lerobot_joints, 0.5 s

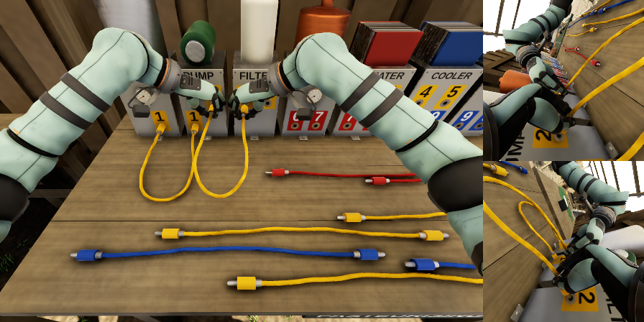R joints 93 39 -44 75 109 -72 -26, 677 -5 114, 38 15 -91, 3 98 18, 7, tips 13 31 104, 18 49 105, 3 52 105. L joints 88 46 -37 77 114 -78 -29, 679 72 119, 38 -15 -91, -3 98 -18, 7, tips 13 -28 104, 19 -45 105, 4 -50 105. Torso joints 112. Base. Head 0 27. Camera 252 0 391, 70 0 -71, 0 -100 0
{"right_j1.pos": 92.9, "right_j2.pos": 39.5, "right_j3.pos": -43.8, "right_j4.pos": 74.8, "right_j5.pos": 109.3, "right_j6.pos": -72.5, "right_j7.pos": -25.6, "right_grip.pos": 8, "right_thumb_x.pos": 13.3, "right_thumb_y.pos": 30.8, "right_thumb_z.pos": 103.7, "right_index_x.pos": 17.8, "right_index_y.pos": 48.7, "right_index_z.pos": 104.9, "right_middle_x.pos": 2.9, "right_middle_y.pos": 51.7, "right_middle_z.pos": 105.3, "left_j1.pos": 87.9, "left_j2.pos": 45.6, "left_j3.pos": -37.0, "left_j4.pos": 77.2, "left_j5.pos": 114.3, "left_j6.pos": -78.5, "left_j7.pos": -29.0, "left_grip.pos": 9, "left_thumb_x.pos": 12.9, "left_thumb_y.pos": -27.5, "left_thumb_z.pos": 104.4, "left_index_x.pos": 18.7, "left_index_y.pos": -44.5, "left_index_z.pos": 105.5, "left_middle_x.pos": 4.2, "left_middle_y.pos": -49.5, "left_middle_z.pos": 105.5, "t1.pos": 111.9, "forward.pos": 0.0, "left.pos": 0.0, "turn_left.pos": 0.0, "pan.pos": 0.0, "tilt.pos": 27.1}

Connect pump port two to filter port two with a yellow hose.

{"right_j1.pos": 94.0, "right_j2.pos": 37.2, "right_j3.pos": -42.6, "right_j4.pos": 68.2, "right_j5.pos": 112.5, "right_j6.pos": -74.7, "right_j7.pos": -31.6, "right_grip.pos": 0, "right_thumb_x.pos": 14.5, "right_thumb_y.pos": 46.9, "right_thumb_z.pos": 97.6, "right_index_x.pos": 17.1, "right_index_y.pos": 38.4, "right_index_z.pos": 100.9, "right_middle_x.pos": 3.4, "right_middle_y.pos": 44.4, "right_middle_z.pos": 102.3, "left_j1.pos": 89.0, "left_j2.pos": 43.9, "left_j3.pos": -37.2, "left_j4.pos": 72.8, "left_j5.pos": 113.7, "left_j6.pos": -78.5, "left_j7.pos": -30.8, "left_grip.pos": 0, "left_thumb_x.pos": 14.3, "left_thumb_y.pos": -46.8, "left_thumb_z.pos": 97.3, "left_index_x.pos": 16.6, "left_index_y.pos": -31.6, "left_index_z.pos": 99.6, "left_middle_x.pos": 3.5, "left_middle_y.pos": -42.8, "left_middle_z.pos": 102.1, "t1.pos": 112.0, "forward.pos": 0.0, "left.pos": 0.1, "turn_left.pos": 0.0, "pan.pos": 0.1, "tilt.pos": 27.2}
